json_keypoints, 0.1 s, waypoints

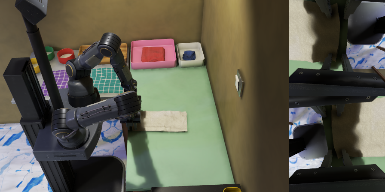R 337 19 15, 1 14 -99, 100 -4 0, 28. L 337 132 14, 1 -1 -100, -100 7 -1, 28. Base. Camera 498 -1175 1368, -5 73 -68, 100 1 -6
{"right": {"points": [336.0, 2.9, 133.7, 313.0, 20.4, 14.8, 361.0, 18.3, 14.9]}, "left": {"points": [335.6, 134.1, 133.5, 313.3, 134.1, 13.2, 361.0, 130.7, 13.8]}, "base": [0.0, 0.0, 0.000]}

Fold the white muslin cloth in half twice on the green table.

{"right": {"points": [328.9, 2.8, 132.2, 306.6, 20.5, 13.2, 354.3, 17.4, 13.4]}, "left": {"points": [329.1, 133.4, 132.1, 305.9, 133.1, 11.9, 353.5, 130.1, 12.2]}, "base": [-0.2, 0.0, 0.000]}
